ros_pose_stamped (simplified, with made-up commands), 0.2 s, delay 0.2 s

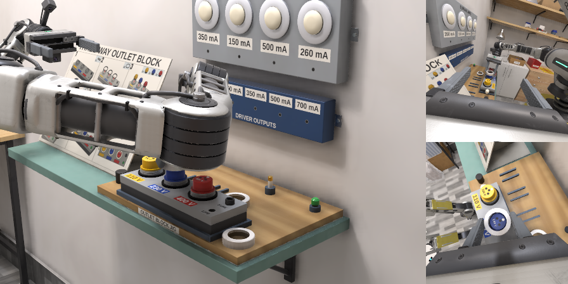R 424 -131 117, 6 57 -82, 99 -11 0, 55. L 386 207 293, 8 -99 -7, -100 -8 1, 110. Camera -225 -1053 506, 60 74 -30, 78 -63 0
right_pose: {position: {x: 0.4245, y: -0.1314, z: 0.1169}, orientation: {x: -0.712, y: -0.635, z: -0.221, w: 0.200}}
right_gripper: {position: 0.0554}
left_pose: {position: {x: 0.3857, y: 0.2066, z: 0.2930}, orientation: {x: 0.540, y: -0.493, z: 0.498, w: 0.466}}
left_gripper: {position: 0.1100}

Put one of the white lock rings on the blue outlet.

right_pose: {position: {x: 0.4241, y: -0.1311, z: 0.1076}, orientation: {x: -0.713, y: -0.635, z: -0.221, w: 0.200}}
right_gripper: {position: 0.0450}
left_pose: {position: {x: 0.3856, y: 0.2066, z: 0.2930}, orientation: {x: 0.541, y: -0.493, z: 0.498, w: 0.466}}
